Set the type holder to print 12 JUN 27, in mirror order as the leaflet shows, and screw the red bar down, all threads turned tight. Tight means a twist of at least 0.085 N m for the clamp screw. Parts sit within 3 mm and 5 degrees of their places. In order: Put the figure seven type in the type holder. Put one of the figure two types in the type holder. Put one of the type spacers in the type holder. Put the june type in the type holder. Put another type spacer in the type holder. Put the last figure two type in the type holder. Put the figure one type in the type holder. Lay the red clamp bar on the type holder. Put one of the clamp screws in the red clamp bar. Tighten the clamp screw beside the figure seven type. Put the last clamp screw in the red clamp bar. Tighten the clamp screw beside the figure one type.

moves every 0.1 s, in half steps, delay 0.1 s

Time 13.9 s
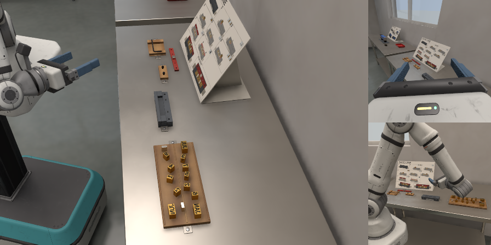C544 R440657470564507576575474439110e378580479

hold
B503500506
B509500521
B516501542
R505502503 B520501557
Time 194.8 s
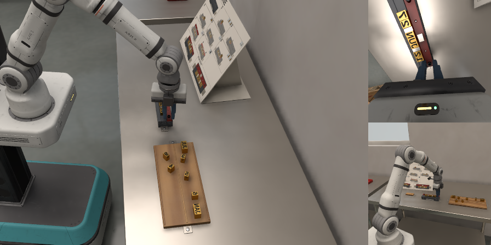C544 R496732493500600500600500494016e420623511

R500486500
R500476500500492500500
R500482500500456500500
R500494500500416500500
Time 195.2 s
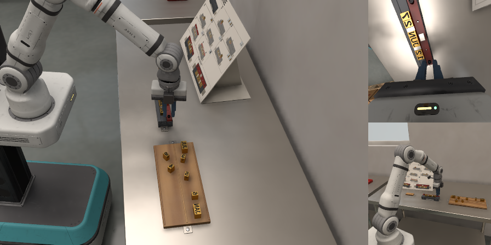C544 R496729493500600500600500501016e419622511

R500500500500396500500
R498500500500392500500
R500498500500392500500
R500498500500394500500
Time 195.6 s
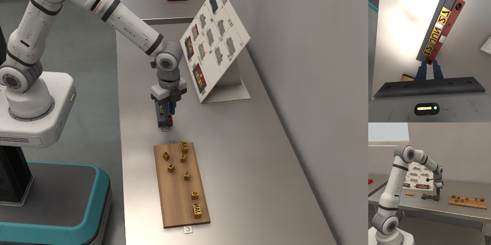C544 R496729493500600500565500576016e419622511

R500500500500394500500
R500500500500392500500
R500500500500392500500
R500500500500394500500
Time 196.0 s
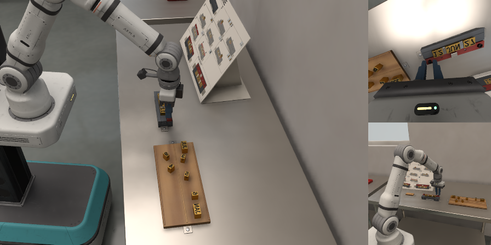C544 R496729493500600500502500600016e419622511

R500500500500394500500
R500500500500392500500
R500498500500392500500
R500498500500394500500
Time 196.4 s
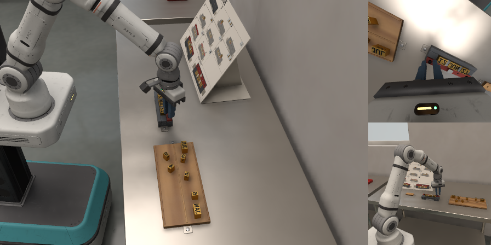C544 R496729493500600500430500571016e419622511

R500500500500394500500
R498500500500392500500
R498500500500392500500
R500500500500392500500
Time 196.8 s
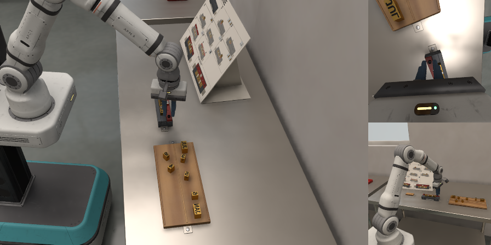C544 R496729493500600500400500500016e419622511

R500500500500394500500
R500500500500394500500
R500498500500392500500
R500500500500400500500
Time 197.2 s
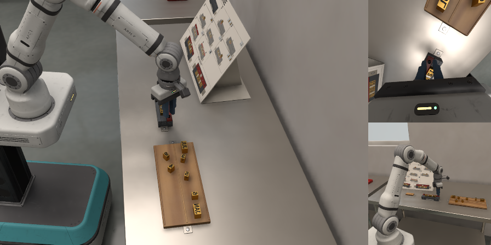C544 R496729493500600500437500422016e419622511

R500512500500438500500
R498520500500476500500
R500516500
hold
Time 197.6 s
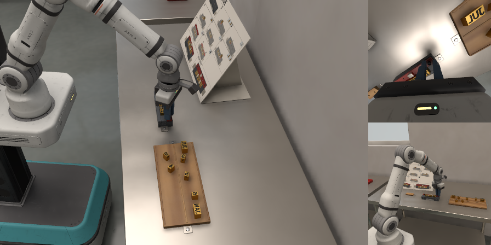C544 R496731493500600500462500408016e420622511

hold
R500500500500500500484
hold
hold
hold
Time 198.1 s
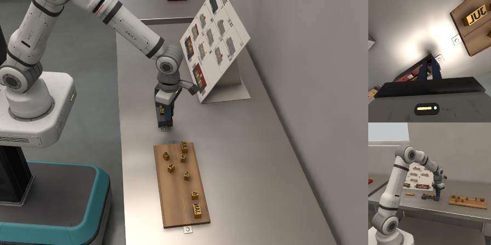C544 R496732493500600500462500408010e420623511

hold
hold
R500500500500544500500
R500500500500590500500
R500500500500606500500
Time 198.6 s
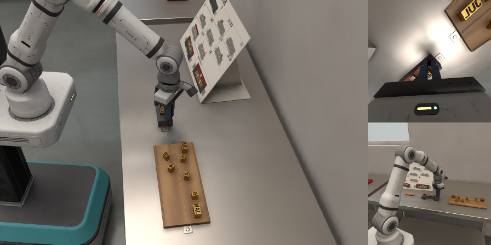C544 R496732493500600500434500424009e420623511

R500500500500606500500
R500500500500608500500
R500500500500608500500
R500500500500606500500
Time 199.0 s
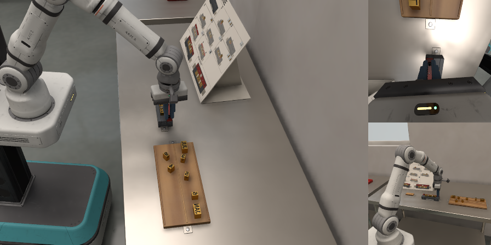C544 R496732493500600500400500494009e420623511

R500500500498606500500
R500500500498608500500
R500500500500608500500
R500500500500606500500
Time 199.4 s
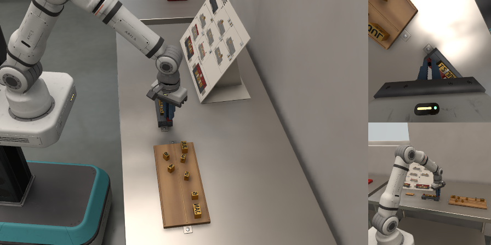C544 R496732493500600500425500567009e420623511

R500500500500606500500
R500500500500608500500
R500500500500608498500
R500500500500608498500
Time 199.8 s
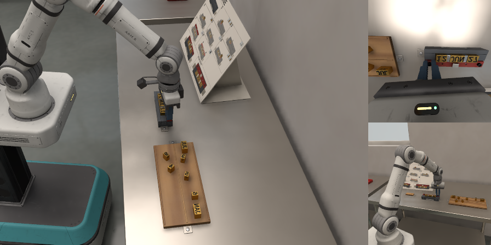C544 R496732493500600500495500600009e420623511

R500500500500606500500
R500500500500606500500
R500500498500608500500
R500500498500608500500
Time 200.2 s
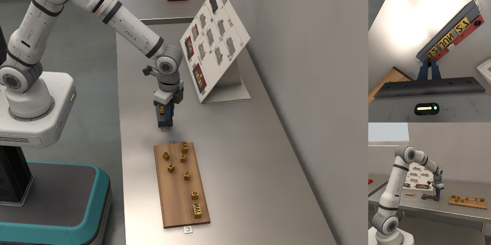C544 R496732493500600500560500580009e420623511

R500500498500608500500
R500500498500606500500
R500500498500600500510
R500500498500564500507
